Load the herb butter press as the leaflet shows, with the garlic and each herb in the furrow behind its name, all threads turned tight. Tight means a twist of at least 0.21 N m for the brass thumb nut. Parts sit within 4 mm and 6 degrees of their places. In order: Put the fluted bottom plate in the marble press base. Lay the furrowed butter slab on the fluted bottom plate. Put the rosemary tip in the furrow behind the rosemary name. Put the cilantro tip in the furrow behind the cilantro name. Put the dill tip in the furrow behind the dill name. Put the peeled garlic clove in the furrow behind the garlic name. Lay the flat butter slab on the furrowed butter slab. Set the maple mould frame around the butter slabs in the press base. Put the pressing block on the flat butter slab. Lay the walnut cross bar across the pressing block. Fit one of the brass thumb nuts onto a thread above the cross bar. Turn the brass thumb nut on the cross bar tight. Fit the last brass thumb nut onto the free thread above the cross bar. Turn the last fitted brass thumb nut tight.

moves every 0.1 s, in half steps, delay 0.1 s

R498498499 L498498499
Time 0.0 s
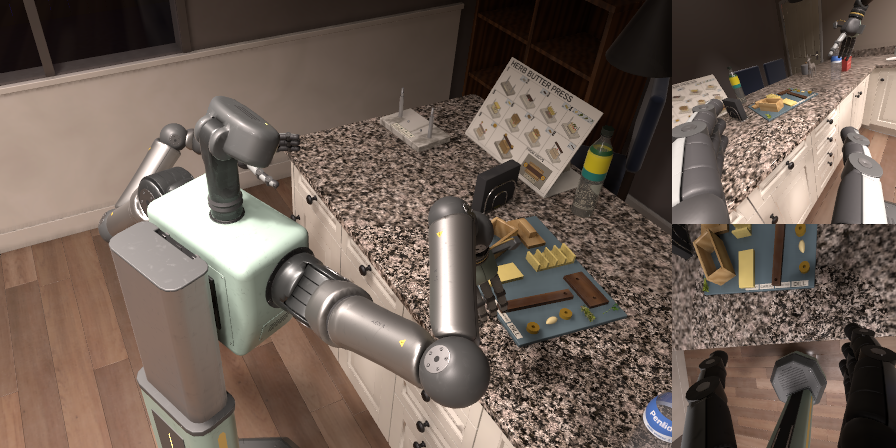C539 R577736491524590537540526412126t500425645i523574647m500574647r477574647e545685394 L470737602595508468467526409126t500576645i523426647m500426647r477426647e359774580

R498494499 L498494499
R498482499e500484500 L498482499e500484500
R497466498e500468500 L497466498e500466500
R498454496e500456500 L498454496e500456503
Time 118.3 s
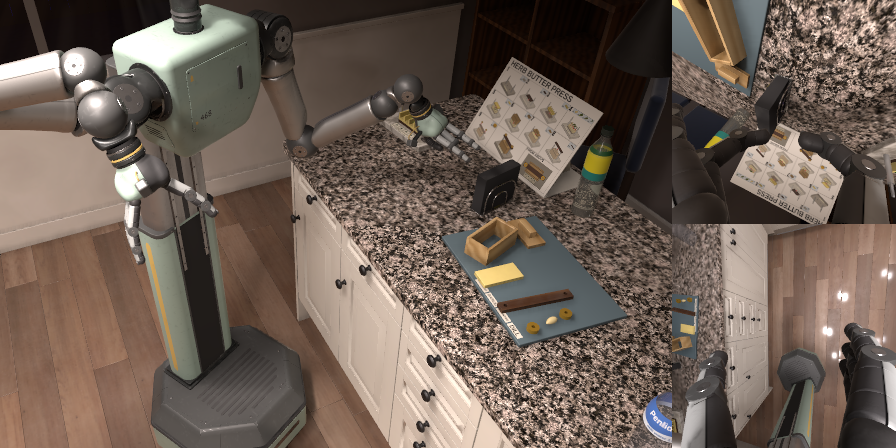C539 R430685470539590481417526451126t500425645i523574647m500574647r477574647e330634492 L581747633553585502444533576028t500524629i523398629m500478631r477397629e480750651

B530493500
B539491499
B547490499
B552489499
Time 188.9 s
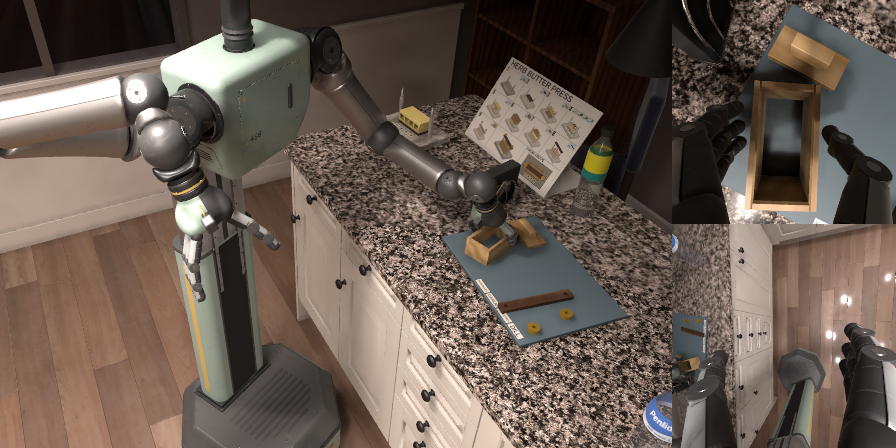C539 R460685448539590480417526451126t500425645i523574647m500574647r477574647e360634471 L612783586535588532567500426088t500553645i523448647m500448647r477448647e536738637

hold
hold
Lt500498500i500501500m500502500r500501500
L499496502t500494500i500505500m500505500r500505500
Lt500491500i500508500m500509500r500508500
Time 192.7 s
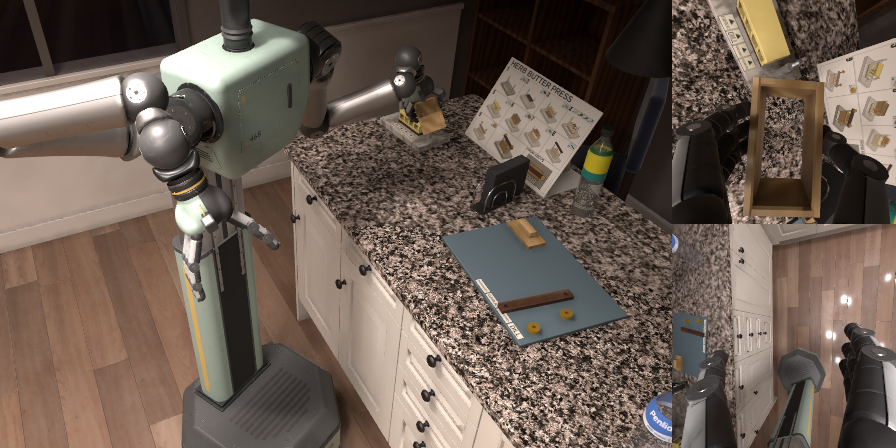C539 R460685448539590480417526451126t500425645i523574647m500574647r477574647e360634471 L574750703534588534592462507069t500546645i523459647m500459647r477459647e487741664

L465488603495478492500e529504495
L465488603495478492500e536500499
L466488602497476493500
L467488600497476493500
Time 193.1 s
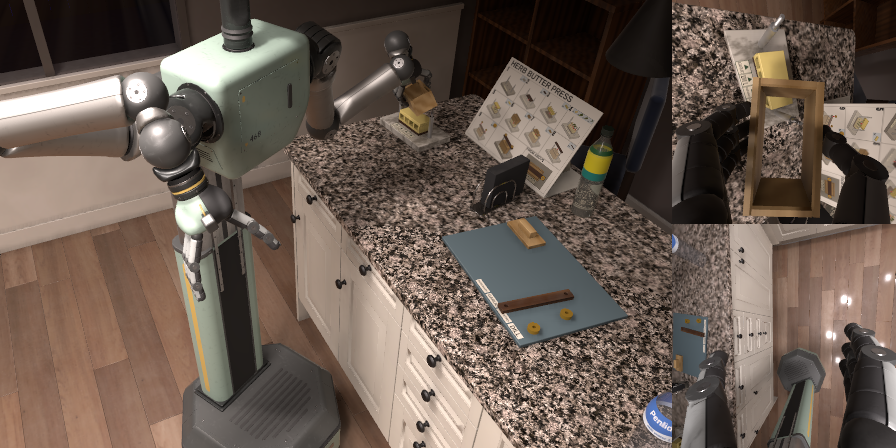C539 R460685449539590480417526451126t500425645i523574647m500574647r477574647e360634471 L567748726533587537587457524069t500546645i523459647m500459647r477459647e494742663

L469488594496480491500
L471488586498482492500
L478490569499484494500
L483492549498488496500
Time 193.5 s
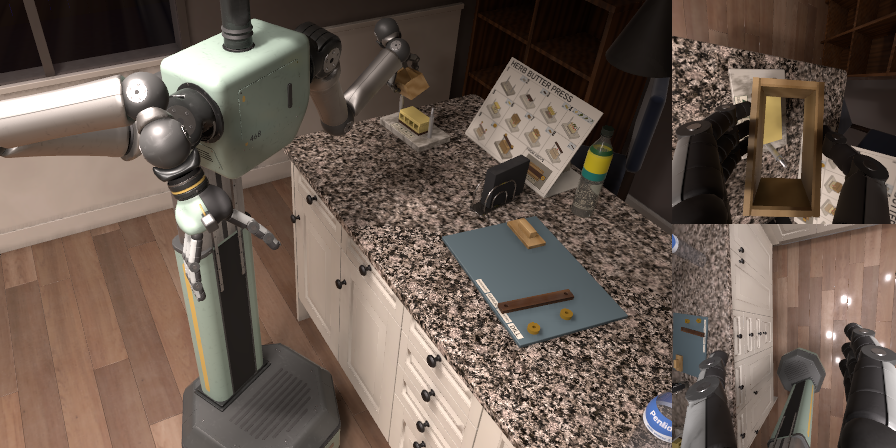C539 R460685449539590480417526451126t500425645i523574647m500574647r477574647e360634471 L560745748532586540579452539069t500546645i523459647m500459647r477459647e506738666

L491496525
L496498507
L498498499
hold
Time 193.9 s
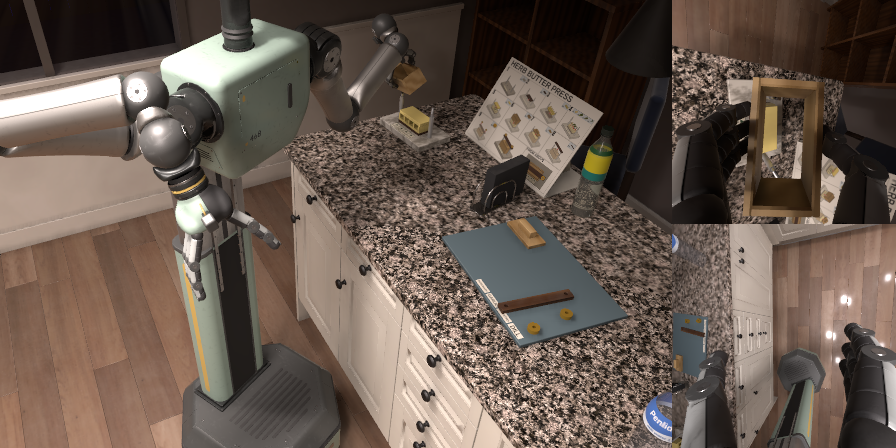C539 R460685449539590480417526451126t500425645i523574647m500574647r477574647e360634471 L559745751532586540578452541069t500546645i523459647m500459647r477459647e509737667

hold
hold
B504498500
B514492499
B527485499
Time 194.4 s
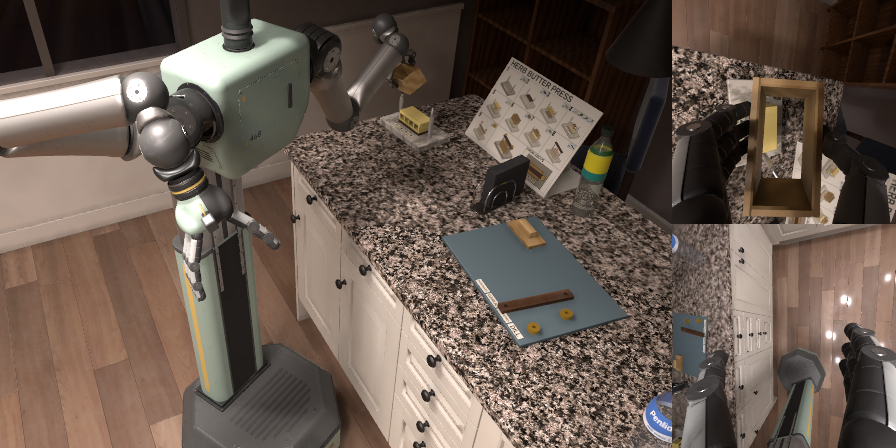C539 R460684448539590480417526451126t500425645i523574647m500574647r477574647e361634468 L559745750532586540578452541069t500546645i523459647m500459647r477459647e510737664

B534481499
B531483499
B520489499
L495502508500498500500
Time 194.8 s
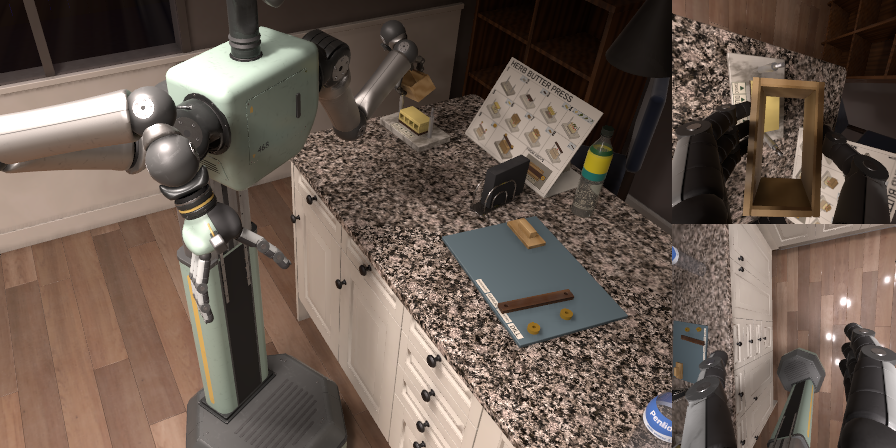C539 R466685434539590481416526452126t500425645i523574647m500574647r477574647e366634457 L566744736532586540578452540069t500546645i523459647m500459647r477459647e515737653

hold
hold
hold
hold
